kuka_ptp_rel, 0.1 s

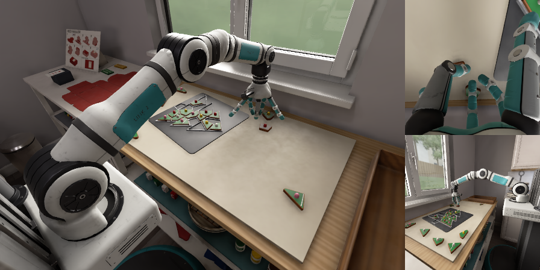R joints 2 62 49 -2 73 -31, 765 -36 81, -7 -3 -100, 87 49 -8, 24, tips 0 -20 146, 108 -35 133, 12 16 146, -12 16 146, -105 -34 136. Torso joints 624. Base. Camera 47 -381 613, 56 53 -63, 64 -76 -7

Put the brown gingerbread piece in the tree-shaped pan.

PTP_REL {A1 0.73, A2 1.07, A3 -1.64, A4 -0.26, A5 0.52, A6 -4.37}
GRIP(24.3)
